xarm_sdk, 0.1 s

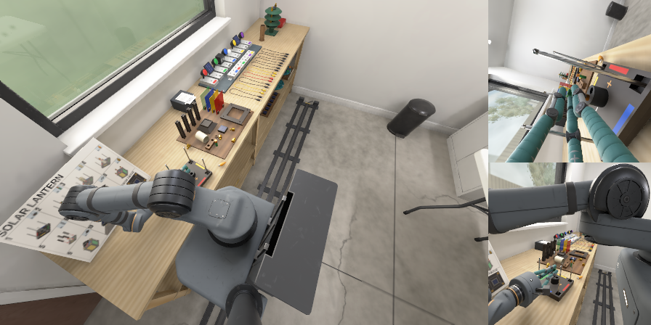R 407 -154 99, -14 -99 0, -85 12 -51, 15. Base. Camera -31 107 841, 23 -48 -85, -90 -43 0
arm.set_servo_cartesian([406.7, -153.8, 98.7, -90.3, -59.6, 172.5])
arm.set_gripper_position(100)
base.move(0.0, 0.0, 0.0)

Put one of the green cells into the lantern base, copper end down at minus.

arm.set_servo_cartesian([406.7, -153.5, 96.5, -90.6, -59.6, 172.7])
arm.set_gripper_position(0)
base.move(-0.1, -0.1, 0.0)
